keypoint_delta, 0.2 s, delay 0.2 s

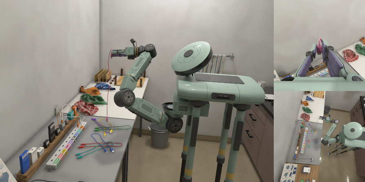R -133 319 1750, -93 14 33, 36 33 87, 16. Base. Camera 1734, 1 31 95, 100 -4 0

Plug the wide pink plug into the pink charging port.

R515555458502520482487512455
